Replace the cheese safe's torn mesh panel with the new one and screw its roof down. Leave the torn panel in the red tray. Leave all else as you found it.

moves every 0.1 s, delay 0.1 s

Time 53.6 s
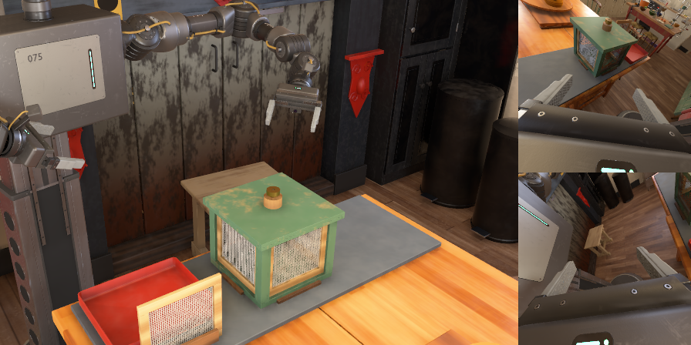C527 R400631535548544576569535437110e309614457 L525644601479544413402493520110e491597705

hold
B505500503
B518500509
B531500515
B537501518
B531500516
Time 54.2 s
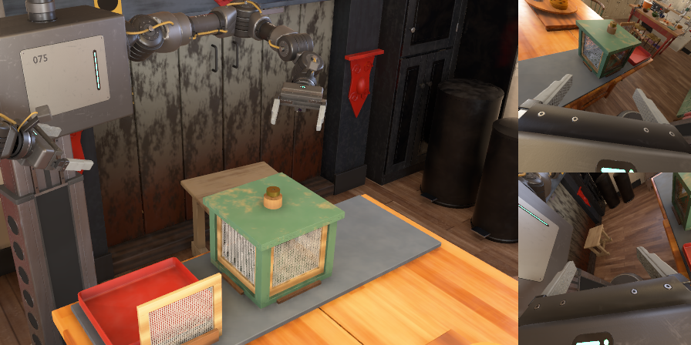C527 R410630529545544578571535439110e323614448 L533644599483544412401494516110e495597703

B517500508
hold
hold
hold
hold
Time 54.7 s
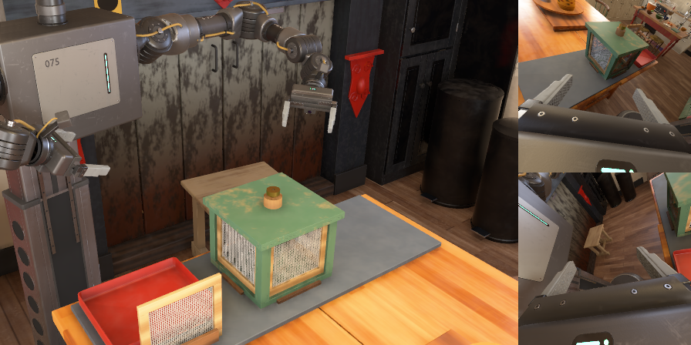C527 R413630528544544578572535440110e328614444 L535643600484544412401494515110e497597702

hold
hold
hold
hold
hold
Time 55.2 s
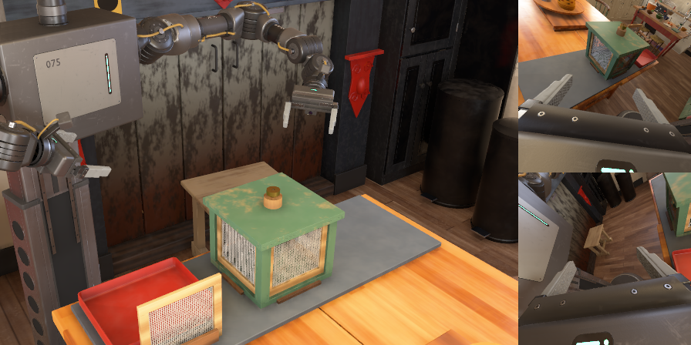C527 R414630527544544578572535440110e328614444 L536644599484544412401493515110e497597702

hold
R506501495498500501460 L500501494502501500460
R512500492496501502460 L497499488504502498460
R521499485492502503460 L492497478507503496460
R530500478488502504460 L489496468511504495500
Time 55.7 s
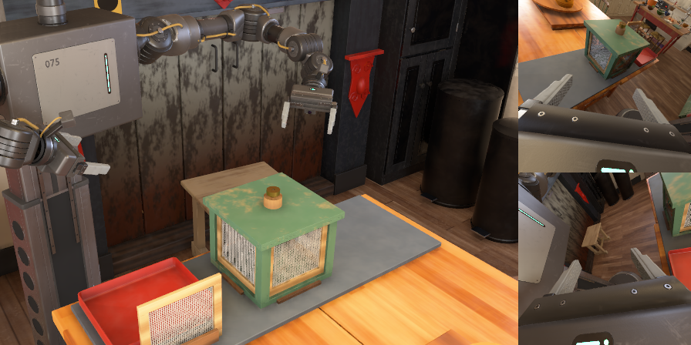C527 R419631524544549575570534437076e333613443 L535643595483549414401495516096e499601699

R540500471484503505464 L486495458515505494460
R547501466482503507500 L486495452518507492468
R550500464481504507500 L485495450519507492500e539511428
R550500463481504507500e557461504 L483493450519508492500e536491424
R548499464480504507500e552450508 L482492451519507491500e530472425
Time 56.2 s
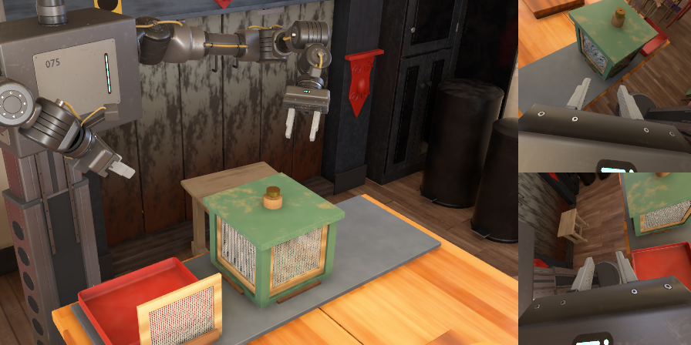C527 R441631508541572556564520426040e360600443 L529641572482573434404500526049e517609670

R547498464480504507500e547442513 L482491451519507491500e522461422
R546498464480504506500e544442518 L483491452518507491500e514454423
R544498465481503506500e542449522 L484491451518507492500e507448420
R534499472485503505500e533461521 L485491451518507491500e497443419
R523499481490502503500e521471516 L484491451518507491500e485440416
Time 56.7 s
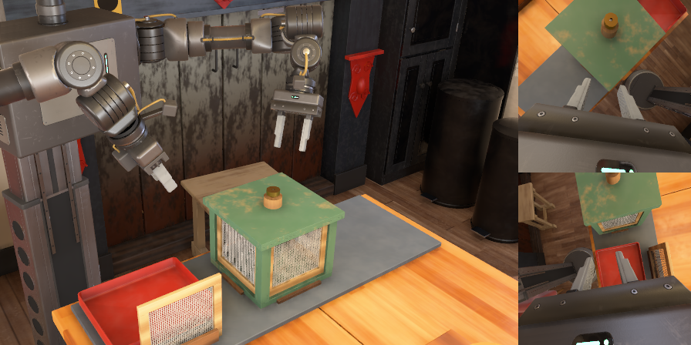C527 R463630493535589529560503420040e381575452 L521637547486591462408502539049e524587631

R510500490e509484509 L483491452518507491500e474442415
L483490451518507491500e461445411
L484490453518507492500e449451411
L486491457516506492500e440460416
L490493466512505494500e445474435
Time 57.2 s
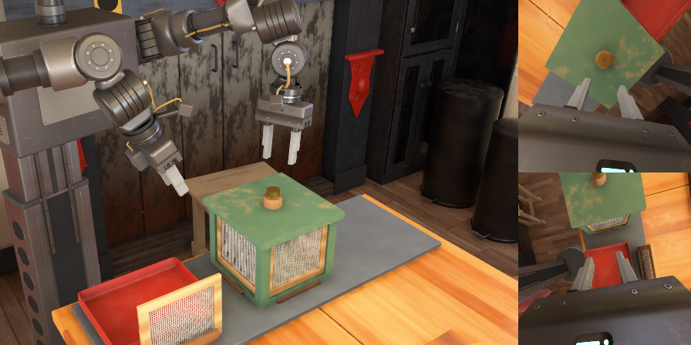C527 R466630490534590525559501419040e384571454 L514632524496600493413500550049e505561589

R501500501499500500500 L494496478507503495500e459486456
L498498491504501498500
hold
L501500501500500500500
R500500500
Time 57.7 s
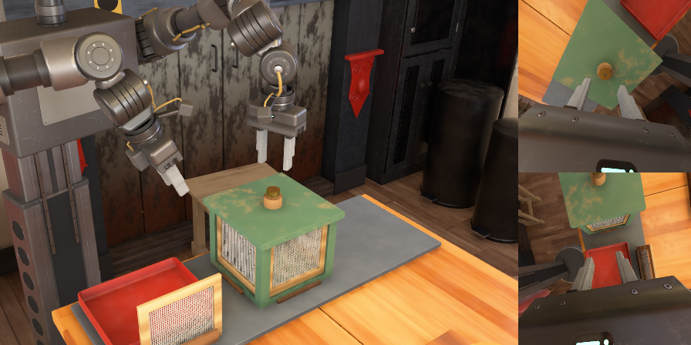C527 R466630490534591525559500419040e384570455 L513631518500600501415500552049e493558576

hold
hold
hold
hold
L500500501
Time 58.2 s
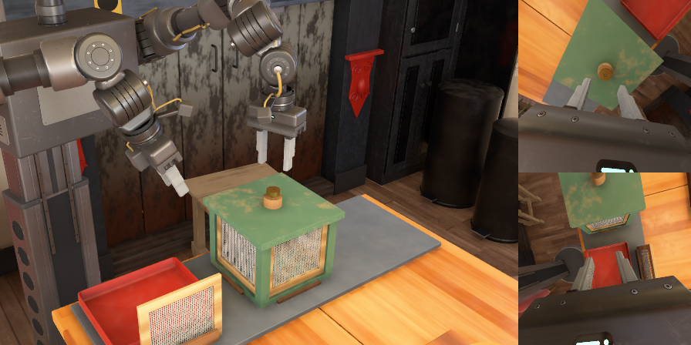C527 R466630490534591525559500419040e384570454 L513631518500600500415500552049e493558576

hold
hold
L499504500
L500509500e503501503
L500518501e505503504
